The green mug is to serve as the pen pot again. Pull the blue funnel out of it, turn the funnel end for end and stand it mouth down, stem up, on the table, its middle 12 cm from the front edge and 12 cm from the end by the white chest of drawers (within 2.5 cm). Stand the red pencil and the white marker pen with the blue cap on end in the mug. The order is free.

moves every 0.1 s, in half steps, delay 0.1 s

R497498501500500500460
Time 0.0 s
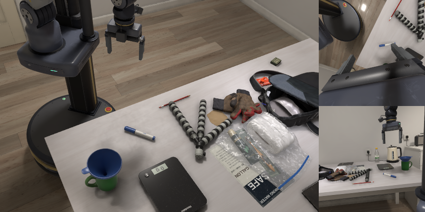C548 R479673464500600500597500474110e413581506

R496506486498506499460
R494516466495518497460
R493526448491526495460
R491530435491532492460
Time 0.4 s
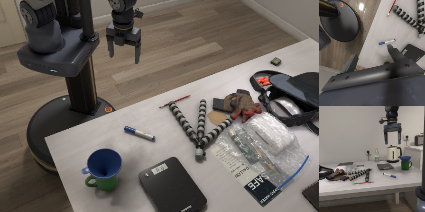C548 R479676459501600498594498466085e413582505

R490534429489536491467
R488534428488536493500
R487534430490536494500
R490532429488536493500
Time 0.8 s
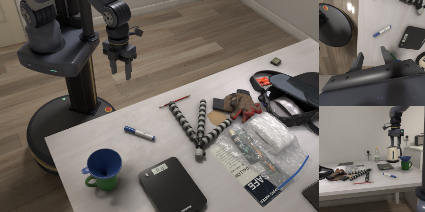C548 R477683443505599489581490443049e416584499

R490532429488536493500
R488532428488534493500
R488532428488534493500
R488532428488536493500
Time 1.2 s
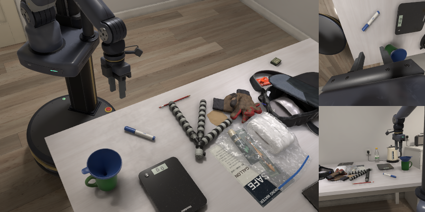C548 R475691427505598479562481424048e419588491

R487532430488536493500
R489532431488536493500
R487532430488536493500
R487532430490536494500
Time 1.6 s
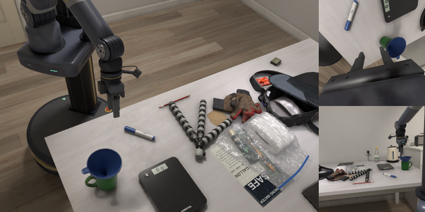C548 R472698411503595470538471412048e422594483

R487532430490536494500
R489532431488534493500
R488528437488530493500
R489522452491524495500
